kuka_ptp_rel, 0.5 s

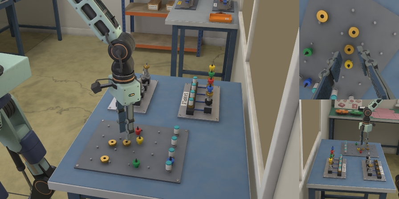R joints 1 40 7 103 -7 37 -40, 525 37 54, 0 1 -100, -76 66 0, 37. Torso joints 398. Base. Camera 863 -750 673, -27 82 -51, 95 31 0

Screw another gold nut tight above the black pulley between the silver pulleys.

PTP_REL {A1 -0.51, A2 3.67, A3 -0.52, A4 -0.33, A5 -0.53, A6 -3.36, A7 0.51}
